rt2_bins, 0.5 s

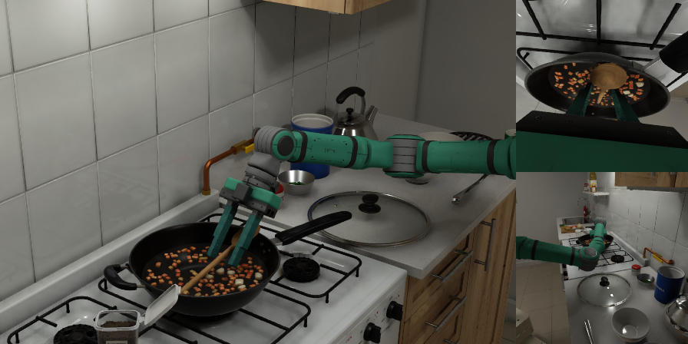R 165 727 92, -41 47 -78, -75 -66 0, 50. Camera -1393 944 983, 90 -17 -40, -17 -98 2

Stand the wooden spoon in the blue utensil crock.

0 127 128 128 128 128 128 236
